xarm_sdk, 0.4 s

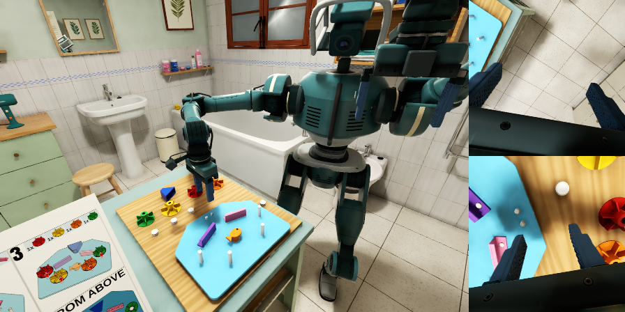R 429 -333 93, 0 0 -100, -43 -90 0, 56. L 402 108 383, 0 0 -100, 0 100 0, 110. Base. Camera 885 11 527, -78 -40 -48, -43 90 -5
right.set_servo_cartesian([429.2, -333.0, 92.9, -179.9, 0.0, -25.5])
right.set_gripper_position(432)
left.set_servo_cartesian([402.4, 108.5, 383.2, -179.9, 0.0, -179.9])
left.set_gripper_position(850)
base.move(0.0, 0.0, 0.0)

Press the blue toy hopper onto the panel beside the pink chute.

right.set_servo_cartesian([421.8, -449.2, 91.3, -179.7, 0.0, -3.9])
left.set_servo_cartesian([402.5, 108.5, 383.2, -180.0, 0.1, -179.9])
